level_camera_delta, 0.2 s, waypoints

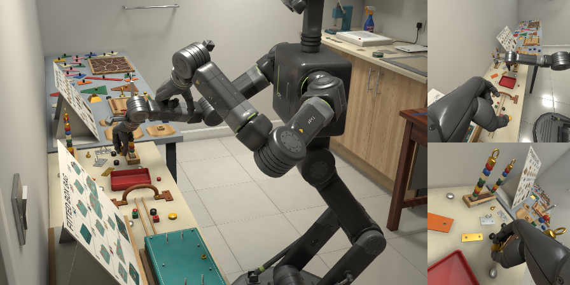R -336 746 1594, 0 100 0, -64 0 77, 14, tips 15 31 125, 24 59 126, 7 60 125, -9 40 59, -21 40 54. L -87 451 1235, 23 92 32, 84 -2 -54, 29, tips 15 -16 124, 15 -78 125, 6 -44 74, -10 -41 66, -22 -39 59. Base. Camera 826, 0 41 91, 100 -1 0

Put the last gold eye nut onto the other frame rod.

R472461499500474500486t502515495i499493497m500492497r500501499l500501499 L500500500500500500501t500500500i500500500m500500500r500500500l500500500 B500500500
